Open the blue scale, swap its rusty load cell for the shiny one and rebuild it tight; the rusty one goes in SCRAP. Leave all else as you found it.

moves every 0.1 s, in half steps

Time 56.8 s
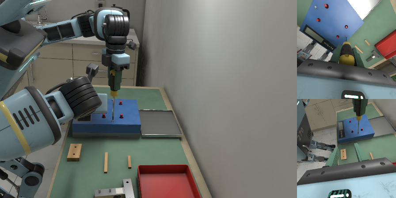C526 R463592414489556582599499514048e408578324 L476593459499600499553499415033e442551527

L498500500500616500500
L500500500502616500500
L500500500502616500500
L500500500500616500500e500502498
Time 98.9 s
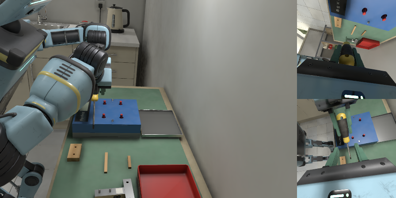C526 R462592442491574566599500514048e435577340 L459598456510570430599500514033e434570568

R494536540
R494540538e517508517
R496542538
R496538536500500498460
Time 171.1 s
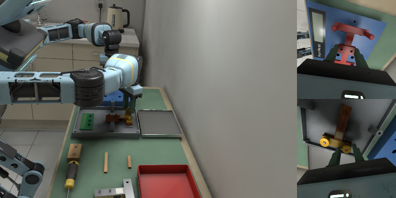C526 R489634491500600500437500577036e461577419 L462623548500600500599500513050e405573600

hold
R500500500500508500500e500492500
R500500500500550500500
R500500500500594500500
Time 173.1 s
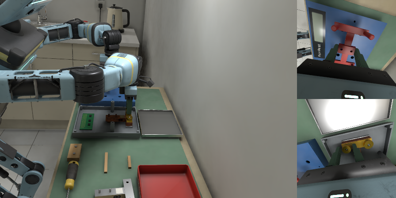C526 R489634491501600500502500400036e461574419 L462623548500600500599500513050e405573600

R500500500500618500500
R500500500500618502500
R500500500500620502500
R500500500500620502500
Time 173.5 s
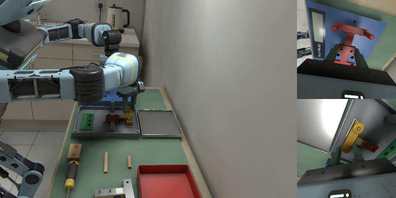C526 R490634491500600500424500435036e461573419 L462623548500600500599500513050e405573600

R498500500500620500500
R500500500500612500464
R500500500500570502500
R500500500500526502500
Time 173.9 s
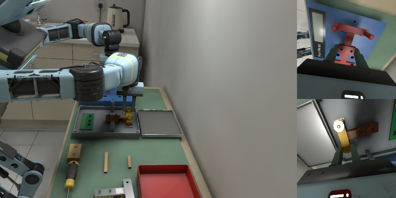C526 R489634491500600500400500494025e461573419 L462623548500600500599500513050e405573600

hold
hold
hold
R500500500500450500500
R500500500500400498500
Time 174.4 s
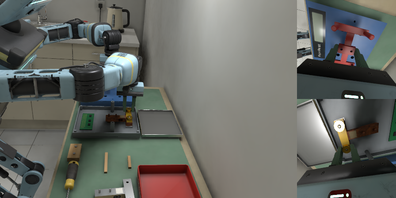C526 R489634491500600500400500491024e461573419 L462623548500600500599500513050e405573600

R500500500500382498500
R500500500500380498500
R500500500500380498500e500496500
R500500500500380498500
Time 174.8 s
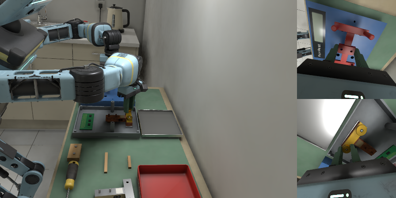C526 R489634491500600500452500412024e461574419 L462623548500600500599500513050e405573600

R500500500500380498500
R500500500502378498500
R500500500502380498500
R500500500502380498500
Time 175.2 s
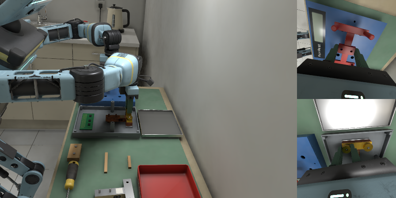C526 R489634491500600500538500408024e461574419 L462623548500600500599500513050e405573600

R498500500502380498500
R498500500500380500500
R500500500500380500500
R500500498500380500500
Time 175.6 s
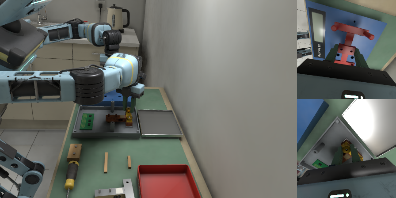C526 R489634491500600500596500472024e461575419 L462623548500600500599500513050e405573600

R500500498500380498500
R500500498500380498500
R500500500500380498500
R500500500500380498500
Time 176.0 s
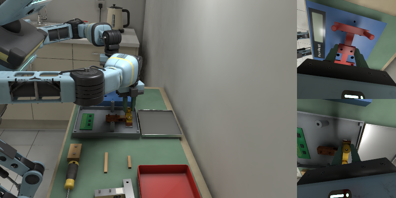C526 R489634491500600500582500557024e461576419 L462623548500600500599500513050e405573600

R500500500500380498500e500494500
R500500498500380498500
R500500498500380498500
R500500500500380500500
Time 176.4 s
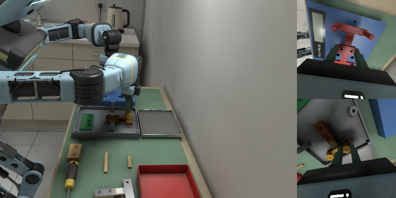C526 R489634491501600500508500600024e461575419 L462623548500600500599500513050e405573600

R500500500500380500500
R500500500500388498500
R500498500500430498500
R500496500500474500500
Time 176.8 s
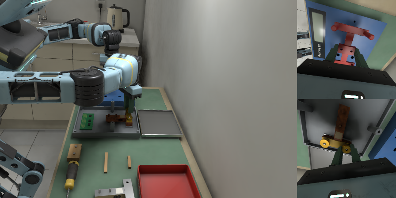C526 R489634491501600500438500579024e461576419 L462623548500600500599500513050e405573600

R500496500
hold
hold
R500486500
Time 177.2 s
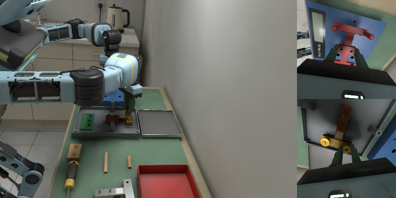C526 R489634491500600500437500578024e461576419 L462623548500600500599500513050e405573600

R500470498
R498456492500506500500
R495454480500518500500
R492470448500544500500
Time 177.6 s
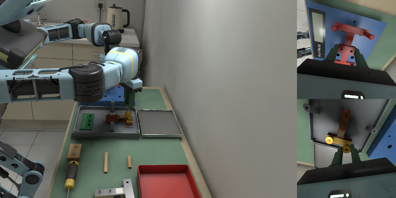C526 R489626489501600500442500581024e461571416 L462623548500600500599500513050e405573600

R490492415500568502500
R489502399500580502500e501494394
R487502397500584502500e495490398
R485502399500584502500
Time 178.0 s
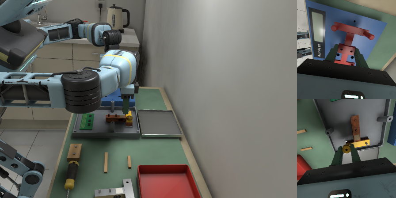C526 R487625469501600501493499600024e461570395 L462623547500600500599500512050e405573600

R484502401500584502500
R486506403500584502500
R488512411500584502500
R491524434500590502500
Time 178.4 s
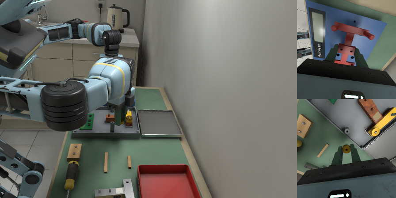C526 R484626449500600501553499585024e457570375 L462623547500600500599500513050e405572600

R496536458498596502500
R499548480498600502500e495512486
R498558492500602500500
R500562498500604500500
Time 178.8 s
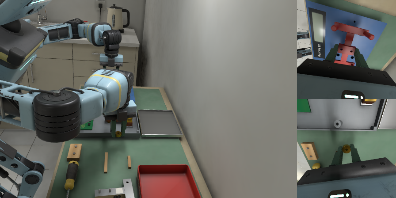C526 R483636443500600500596500527024e455574370 L462623548500600500599500513050e405572600

R500560500500596500500
R500546500500560500500
R500528502500522500500
R500512500
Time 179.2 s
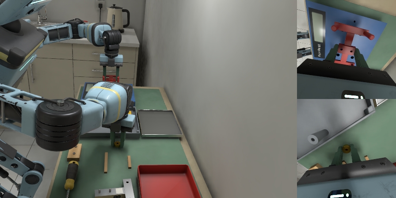C526 R483646443500600500598500482024e455579371 L462623548500600500599500513050e405572600

R500504500
hold
R500502500500500500500
R500502500500500500512
hold
